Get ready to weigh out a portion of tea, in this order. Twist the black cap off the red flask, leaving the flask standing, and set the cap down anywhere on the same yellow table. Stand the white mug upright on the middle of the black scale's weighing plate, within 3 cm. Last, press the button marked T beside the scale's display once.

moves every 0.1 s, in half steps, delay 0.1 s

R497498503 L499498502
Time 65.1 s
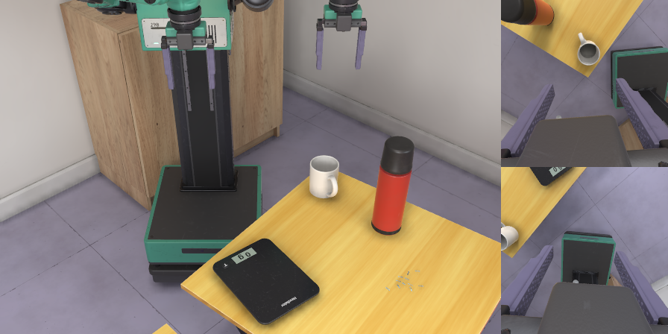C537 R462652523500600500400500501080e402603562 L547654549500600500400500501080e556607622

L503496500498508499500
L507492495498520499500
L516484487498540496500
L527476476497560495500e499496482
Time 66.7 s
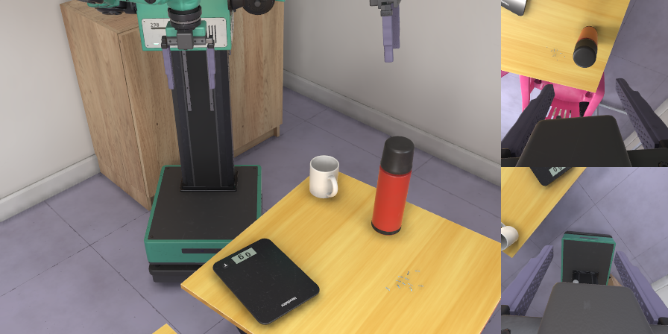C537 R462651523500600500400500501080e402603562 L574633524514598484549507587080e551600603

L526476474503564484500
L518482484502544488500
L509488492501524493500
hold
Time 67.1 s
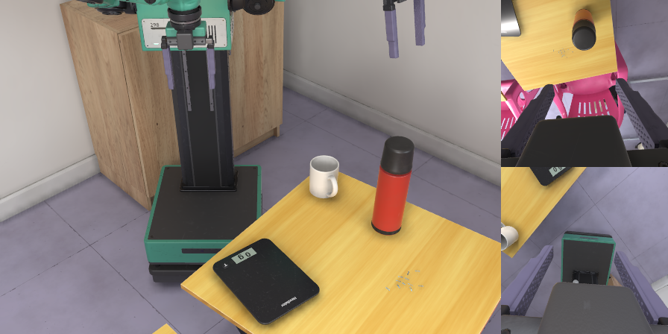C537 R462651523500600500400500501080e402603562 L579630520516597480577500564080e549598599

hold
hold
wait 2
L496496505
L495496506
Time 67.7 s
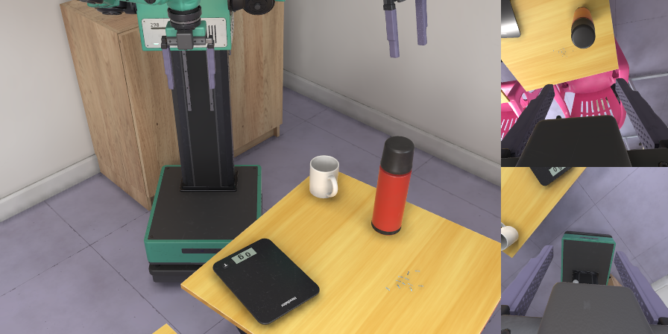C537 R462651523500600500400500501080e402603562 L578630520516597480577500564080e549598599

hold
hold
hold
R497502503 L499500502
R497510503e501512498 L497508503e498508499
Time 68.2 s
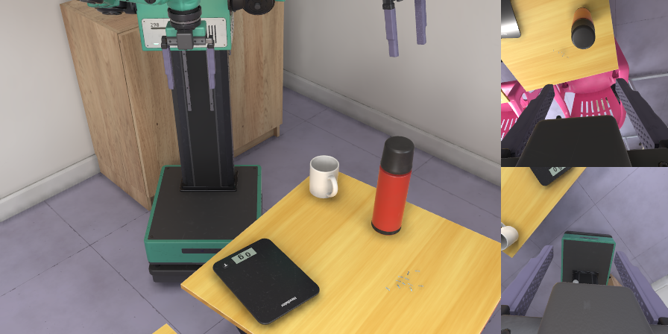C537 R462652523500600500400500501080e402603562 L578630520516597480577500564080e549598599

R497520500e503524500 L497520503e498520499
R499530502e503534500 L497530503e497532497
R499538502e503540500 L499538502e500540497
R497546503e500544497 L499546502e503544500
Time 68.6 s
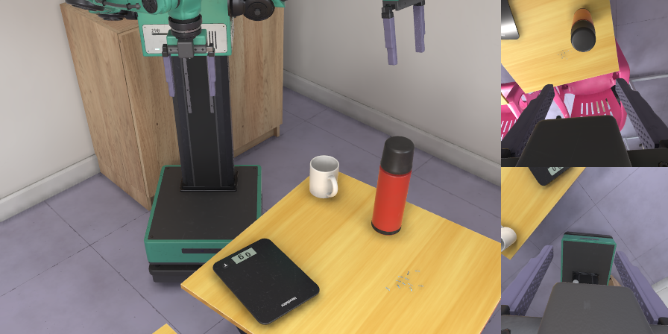C537 R462659523500600500400500501080e402610562 L578637520516597480577500564080e549605599

R497546503e500544497 L497546503e502542501
R499540502e501542498 L497538503e500540500
R499538502e503538500 L497536503e500538497
R497536503e502538501 L497534503e498536496
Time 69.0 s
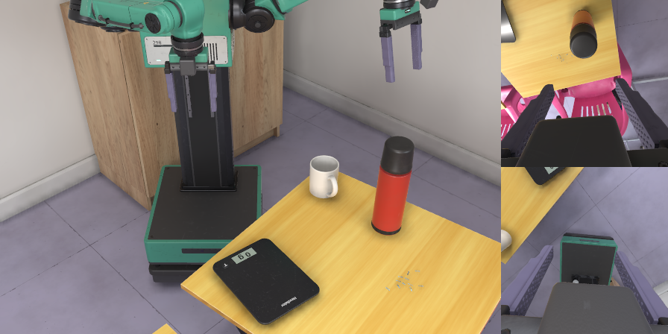C537 R462669523500600500400500501080e401619562 L578647520516597480577500564080e550614600

R497536503e502540501 L497536503e497538497
R497538500e503542500 L497538503e500542497
R499538502e503542500 L499536502e500540497
R499536502e503540500 L499534502e498536496
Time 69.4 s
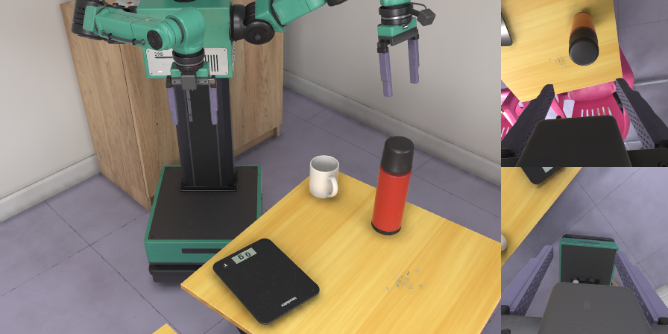C537 R462677523500600500400500501080e401628562 L578655520516597480577500564080e550623600

R497534503e503538500 L497534503e497536497
R497536503e503540500 L497536503e498538499
R499538502e501542498 L497536503e500540497
R499536502e503540500 L499534502e498538496
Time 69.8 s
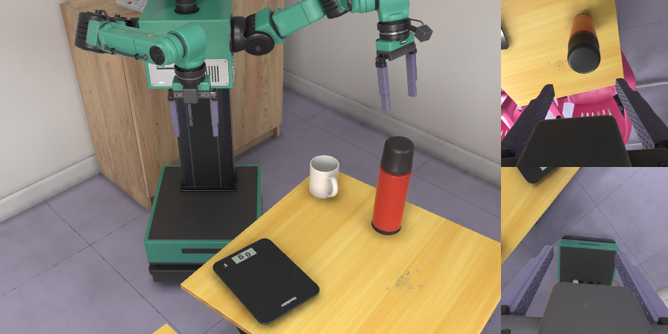C537 R462686523500600500400500501080e401636561 L578664520516597480577500564080e550631600

R499536502e502540501 L499538502e497538497
R497538503e502542501 L497538503e498540499
R497540503e501542498 L497538503e498542499
R499538502e503542500 L499536502e500540497
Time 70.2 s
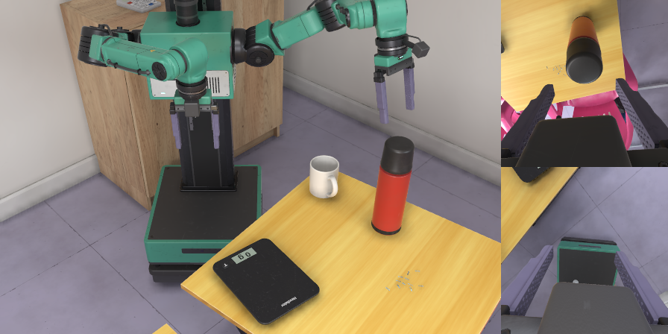C537 R462694523500600500400500501080e401645562 L578672520516597480577500564080e550640600

R499536502e503540500 L499536502e500538497
R499532502e503538500 L497532503e497536497
R499522502e505534504 L496522502e492530494
R497510503e504520501 L496510502e494518495
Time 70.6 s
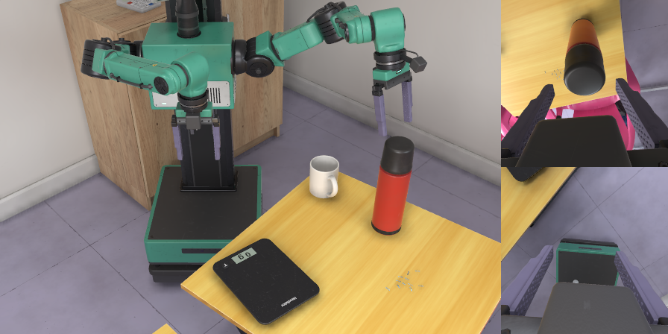C537 R462702523500600500400500501080e402653562 L578680520516597480577500564080e549648599

hold
hold
L500498503
hold
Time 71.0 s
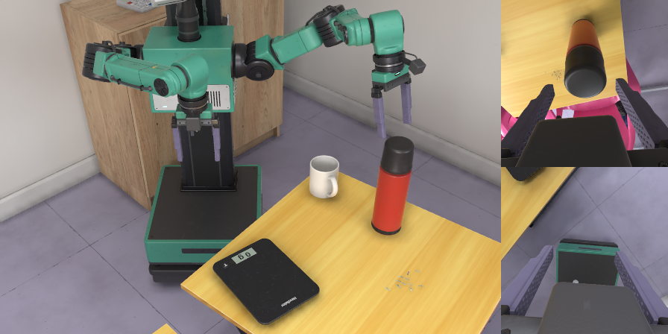C537 R462702523500600500400500501080e402654562 L578680520516597480577500564080e549648599

hold
L498506499
R499500502 L501518496
L508536491
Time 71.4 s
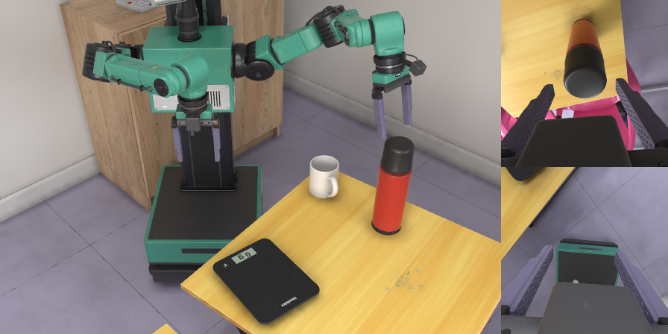C537 R462702523500600500400500501080e402654562 L579682519516597480577500564080e549649599

L512552489
L510562488
L509560489
L508548491
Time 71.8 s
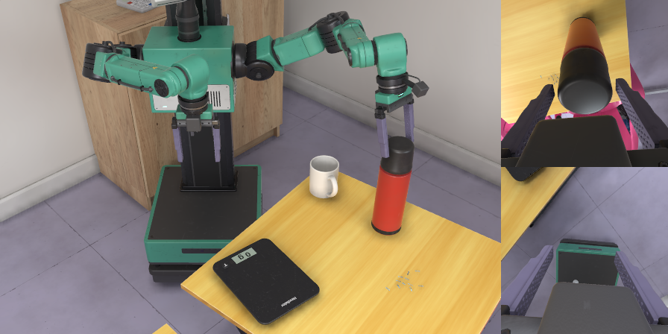C537 R462702523500600500400500501080e402654562 L581695516516597480577500564080e552654598

L505534494
L501520498
L500510500
hold
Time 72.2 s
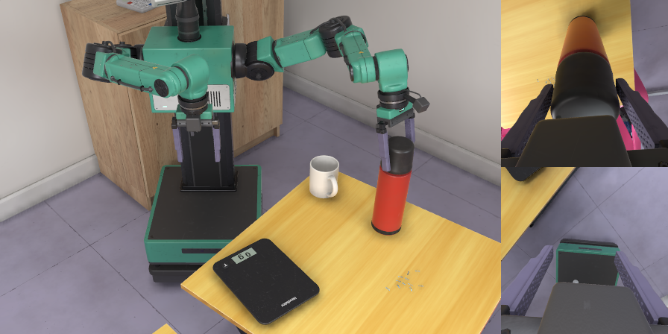C537 R462702523500600500400500501080e402654562 L582701515516597480577500564080e552656598

hold
L499496502498500499479
hold
L497498503
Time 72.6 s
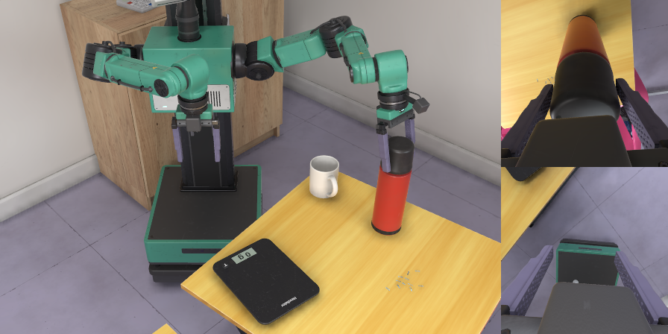C537 R462702523500600500400500501080e402654562 L582701515517596480577500564073e553656598

hold
hold
L499492502
L499484502
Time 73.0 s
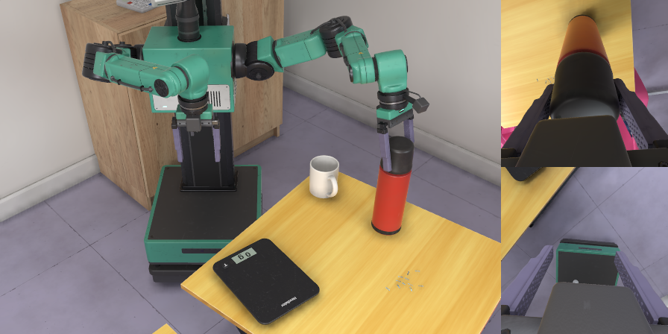C537 R462702523500600500400500501080e402654562 L582701515517597480577500564073e553656598

L497470503
L495460503
L495464503
L497470503
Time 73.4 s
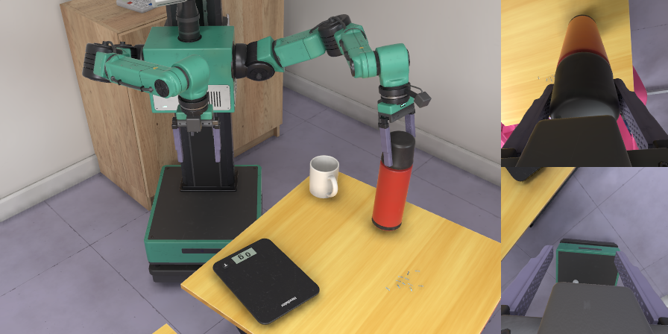C537 R462702523500600500400500501080e402654562 L582695515516597480577500564073e551654597

L497480503
hold
hold
hold
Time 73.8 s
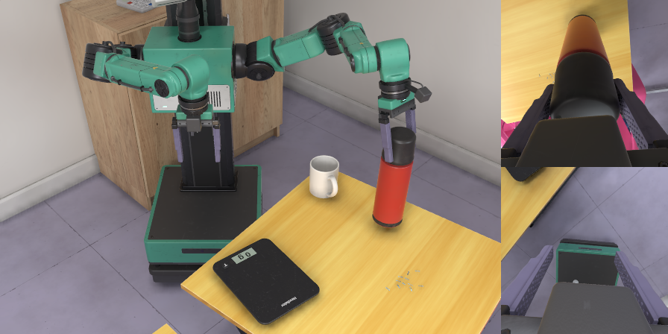C537 R462702523500600500400500501080e402654562 L582694515517597480577500564073e551653597

hold
hold
L497490503
hold
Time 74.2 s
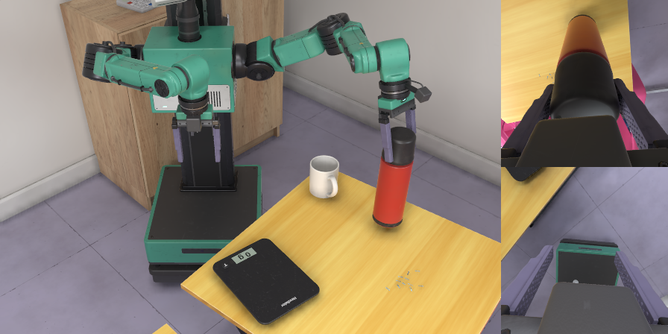C537 R462702523500600500400500501080e402654562 L582694515517597480577500564073e551653597

hold
hold
L482492501500504500500
R497498503498498499500 L464492497500508500500
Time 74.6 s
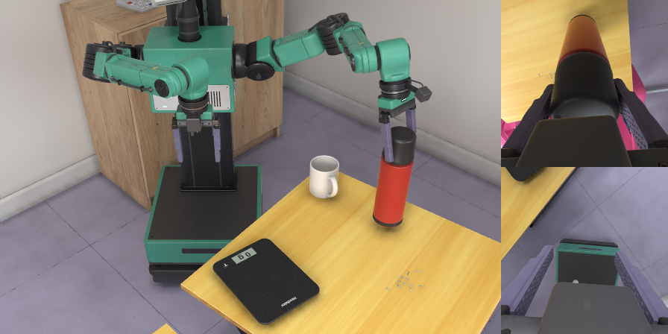C537 R462702523500600500400500501080e402654562 L581694515516597480578500563073e551653597

R505502504495492493500 L441492491500512500500
R516506505491486485500 L420492485500516500500
R531514507486474476500 L410492481502518501500
R543522507479462468500 L407492482502518501500
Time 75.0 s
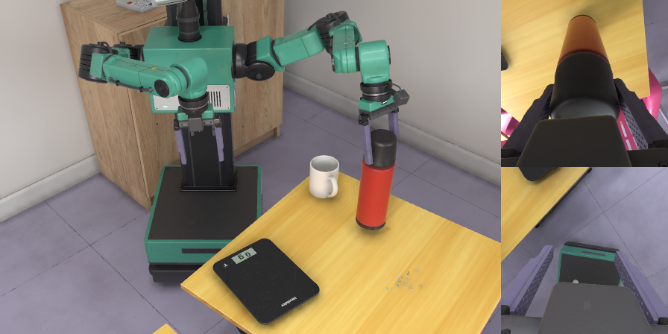C537 R466704524510599494401510489080e397655561 L566693511514597479584500554073e549651597

R551524507473458463500 L408492487500520500500
R554522510469456462500 L408492493499520502500
R554520513465456464500 L411492508499520502500
R554520513461460466500 L413492525500518500500
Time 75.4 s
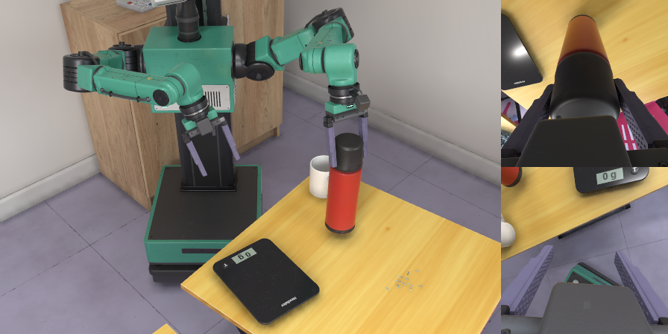C537 R478710525540589481416528454080e386662560 L546693509510597477591500541073e548649596

R554518513458462466500 L414492536500518500500
R552518511455462466500 L413492541500520500500
R551518510451466468500e480532499 L415494542500520500500
R551518510449470471500 L422498540500518500500
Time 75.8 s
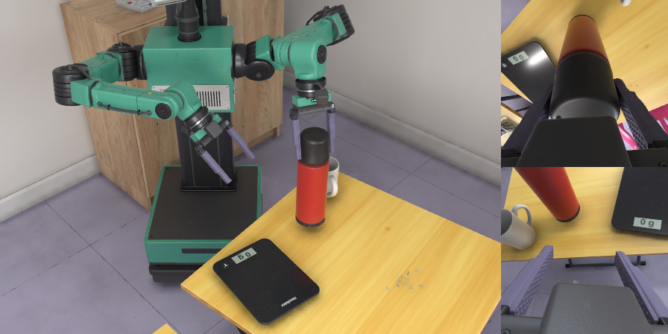C537 R490714527567567469440524424080e379669560 L527693517507597475596500527073e549648601

R548516510449474474500 L442508530500512500500
R544514512450476476500 L462516521500508500500
R534512512462482480500 L481522511
R521506509477490487500 L493522505
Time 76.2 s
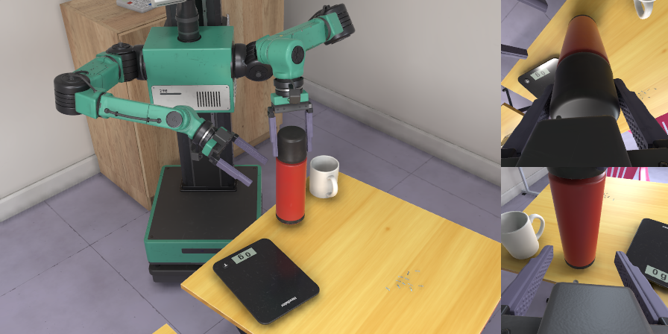C537 R500718530583541463458504409080e380676559 L518698521505597474598500520073e550649602

R509502502487496494500 L497512503
L497506503500500500510
L499500502
L500498503
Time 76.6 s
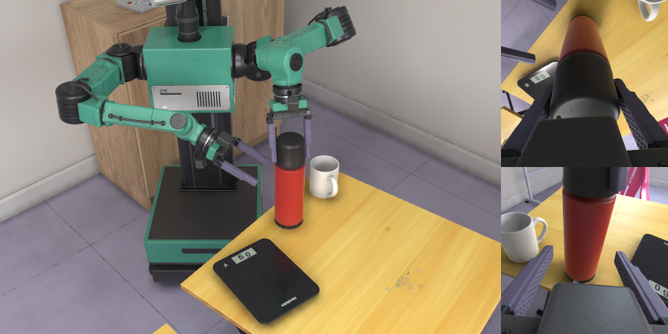C537 R502718530585537463460500408080e380680558 L518700521505596474598500520080e550650602

hold
hold
hold
hold
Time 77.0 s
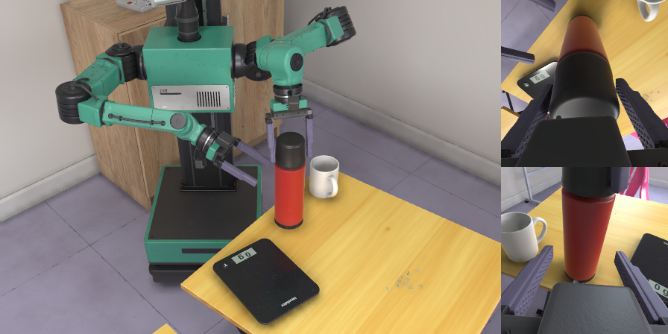C537 R501718530585537463460500408080e380680558 L518701521505597474598500520080e550650602

hold
hold
R497496503 L499500502
hold
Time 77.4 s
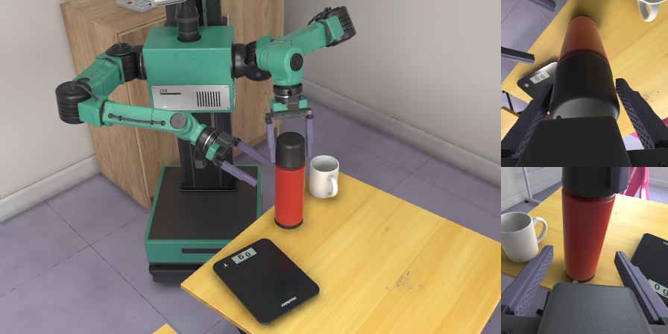C537 R501718530585537463460500408080e380680558 L518701521505597475598500520080e550650602

R497498503
hold
hold
R504502498
R512506494 L499498502500502500500
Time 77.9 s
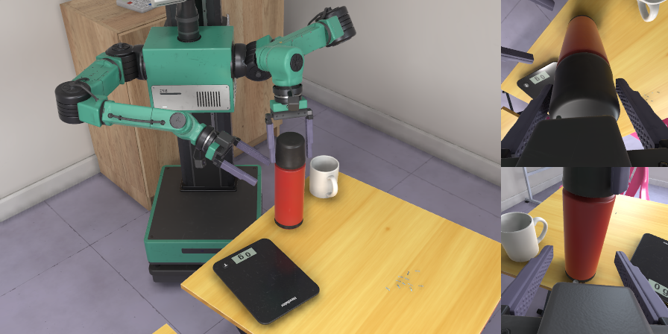C537 R502718530585537463460500408080e380680558 L518701521505597475598500520080e550650602

R526512490 L499500502504512498500
R538516484 L497500503510524498500
R549522480 L496500505517546495500
R554522477 L498500506522566492500
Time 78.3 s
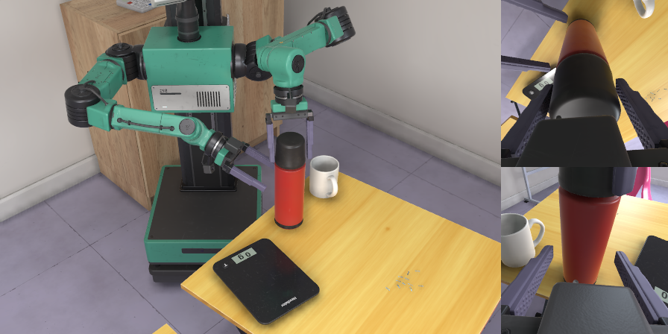C537 R510722526585537463460500408080e389682556 L518701521503598481600497500080e549649599

R552520477 L497500507525574494500
R543518481 L497498507525572497500
R530512488 L497498507517554498500
R519506492 L493498505510534500500e508536471
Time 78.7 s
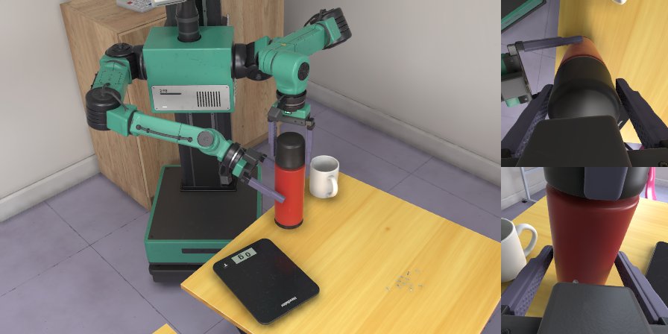C537 R520727522585537463460500408080e401683555 L518702522500600497587498452080e546648593

R512504494 L498498506506520499500e521560468
R508502496 L506500502
R504500498500500500479 L502498501500500500479
R500498503
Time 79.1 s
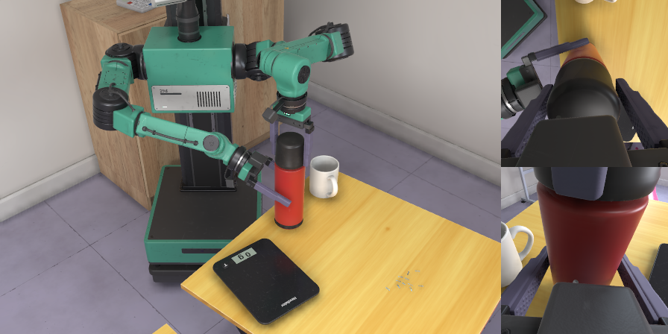C537 R522728521585538463460500408080e404683555 L518702523500600500583500444080e548656589

hold
hold
hold
hold
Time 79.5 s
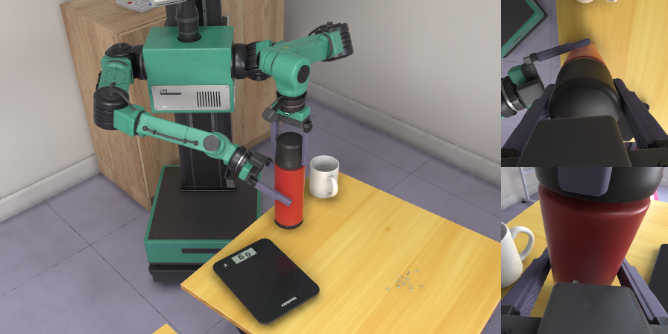C537 R522728521585538463460500408074e404683555 L518701523500600500583500444073e548655589

R499498502500502500500 L499498502500482500500
R497498500500504500500 L499498502500462500500
R498498499500510500500 L500498500500428500500
R498498499500516500500 L500498500500398500500e497496497
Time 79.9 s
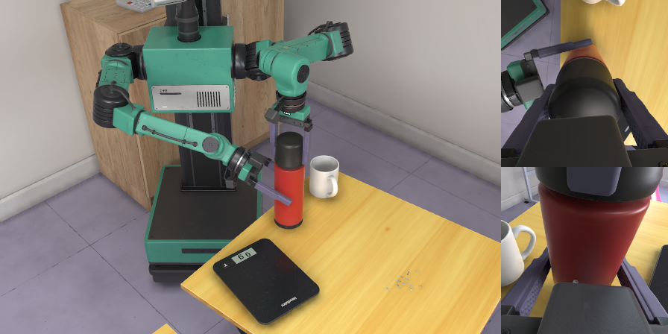C537 R522728521585537464461500408074e403683555 L518701523500600500594500465073e548655590

R498500499500516500500 L500498500500388500500
R497498497500514500500 L500498500500390500500
R497498497500510500500 L498498499500394500500
R496498499500510500500 L497498500500396500500
